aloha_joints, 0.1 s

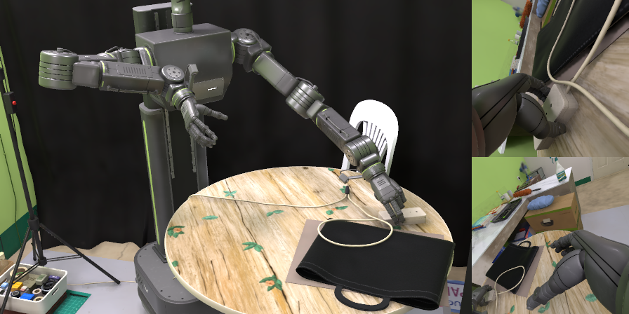R joints 116 54 -116 142 -146 71 -1, 487 -111 999, 56 68 -47, 67 -70 -23, 81, tips 13 -10 103, 18 89 104, 3 90 105, -11 90 102, -24 88 86. L joints 62 14 -49 30 31 -31 -12, 769 258 747, 29 35 -89, -91 40 -14, 41, tips 12 -11 104, 19 -65 105, 5 -65 105, -8 -33 52, -17 -33 47. Torso joints 628. Camera 1682 -708 1530, -80 43 -42, 49 87 -4
[1.078, 0.251, -0.849, 0.517, 0.543, -0.548, -0.209, 0.51, 0.012, -0.011, 0.104, 0.019, -0.065, 0.105, 0.005, -0.065, 0.105, -0.008, -0.033, 0.052, -0.017, -0.033, 0.047, 2.025, 0.944, -2.024, 2.486, -2.553, 1.235, -0.018, 1.00, 0.013, -0.010, 0.103, 0.018, 0.089, 0.104, 0.003, 0.090, 0.105, -0.011, 0.090, 0.102, -0.024, 0.088, 0.086, 0.628]

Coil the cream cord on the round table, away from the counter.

[1.065, 0.276, -0.850, 0.587, 0.519, -0.586, -0.172, 0.33, 0.016, -0.053, 0.089, 0.018, -0.042, 0.099, 0.004, -0.044, 0.098, -0.008, -0.033, 0.051, -0.017, -0.033, 0.045, 2.049, 0.966, -2.077, 2.461, -2.551, 1.153, -0.211, 1.00, 0.013, -0.010, 0.103, 0.018, 0.089, 0.104, 0.003, 0.090, 0.105, -0.011, 0.090, 0.102, -0.024, 0.088, 0.086, 0.628]
